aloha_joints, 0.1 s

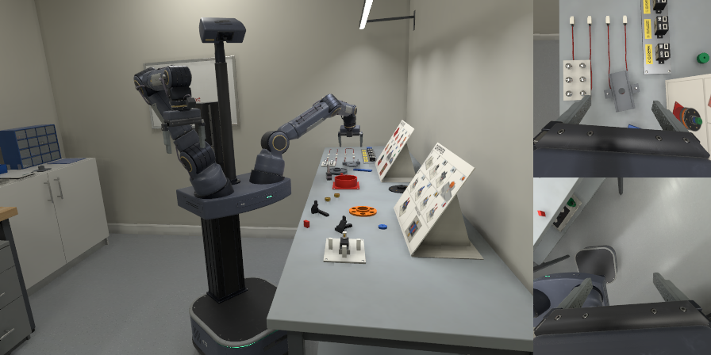R joints -4 -18 -9 105 -22 91 -5, 268 -342 329, 0 0 -100, 0 -100 0, 110. L joints 72 45 -57 50 40 59 13, -26 852 136, -21 31 -93, 84 54 -1, 110. Torso joints 498. Base. Camera 1376 -862 511, -77 59 -25, 62 78 -6
[1.250, 0.792, -1.000, 0.864, 0.691, 1.038, 0.220, 1.00, -0.073, -0.311, -0.150, 1.839, -0.391, 1.583, -0.081, 1.00, 0.498, 0.000, 0.000, 0.000]

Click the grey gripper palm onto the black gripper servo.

[1.296, 0.935, -1.054, 0.724, 0.696, 1.049, 0.531, 1.00, -0.073, -0.309, -0.148, 1.839, -0.393, 1.583, -0.079, 1.00, 0.498, 0.000, 0.000, 0.000]
